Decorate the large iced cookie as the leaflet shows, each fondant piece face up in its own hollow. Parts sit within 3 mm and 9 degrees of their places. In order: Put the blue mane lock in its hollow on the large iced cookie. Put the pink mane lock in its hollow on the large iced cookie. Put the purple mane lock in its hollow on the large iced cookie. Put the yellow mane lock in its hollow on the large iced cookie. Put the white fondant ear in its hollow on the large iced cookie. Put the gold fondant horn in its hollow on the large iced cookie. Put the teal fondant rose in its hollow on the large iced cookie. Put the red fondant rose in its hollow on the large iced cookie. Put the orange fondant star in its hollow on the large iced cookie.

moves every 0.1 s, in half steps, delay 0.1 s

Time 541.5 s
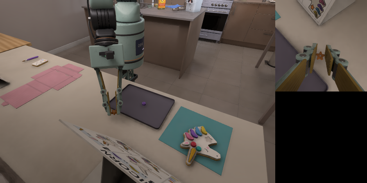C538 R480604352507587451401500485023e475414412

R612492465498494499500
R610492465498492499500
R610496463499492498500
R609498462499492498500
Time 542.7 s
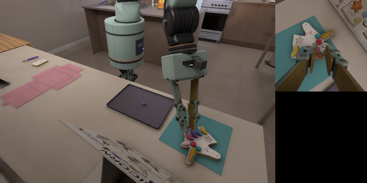C538 R548602330513587452404499473023e524419413

R579514473499494498500
R553518482
R528520489
R509512496
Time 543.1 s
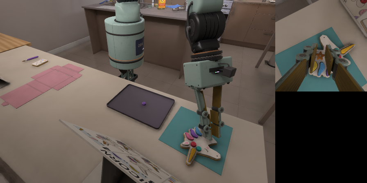C538 R565605325515587453405500470023e534425412

hold
R498500499
hold
hold
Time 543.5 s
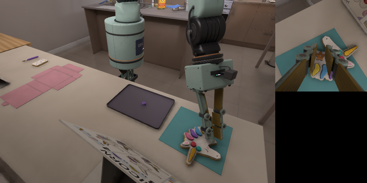C538 R566607324516586452405500470023e535426411

hold
R499506502
R499512502
R500516500
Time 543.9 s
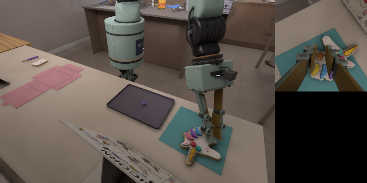C538 R566608324516586452405500470023e535427411

R500514500
R500510500
R500508500
hold
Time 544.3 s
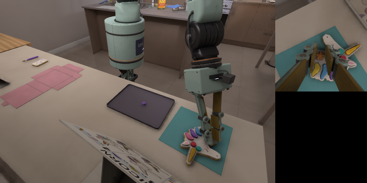C538 R566610324516586452405500470023e535429409

hold
hold
R500500500500500500514
R500500500500500500505
hold
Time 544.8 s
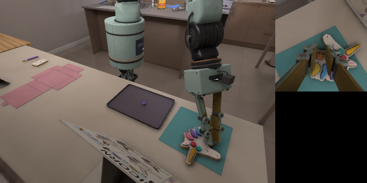C538 R566611324516586452405500470023e535429409

hold
R500492500
R500476500
R499452504
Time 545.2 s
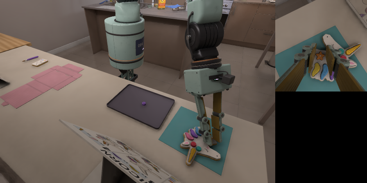C538 R566610324516586452405500470028e535429409

R497428510
R494416521502500501532
R490414535
R485424544
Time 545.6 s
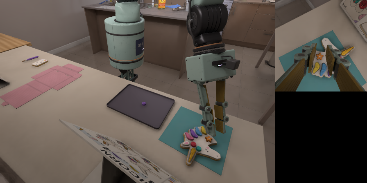C538 R565597326516586452405500470028e533419416

R484436549
R485450546
R487464538
R491482524
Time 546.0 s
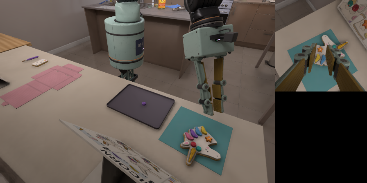C538 R563583336516586452405500470028e529406427

R495494509
hold
hold
R500500500500500500500
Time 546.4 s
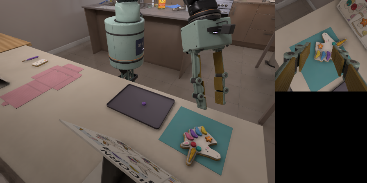C538 R561581339516586452405500470060e528403430

hold
hold
hold
hold
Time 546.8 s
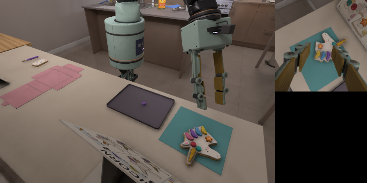C538 R561581339516586452405500470060e528403430

hold
hold
hold
hold
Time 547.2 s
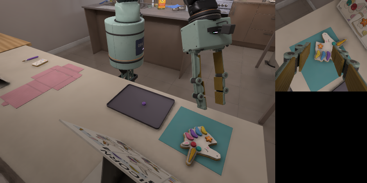C538 R561581339516586452405500470060e528403430

done
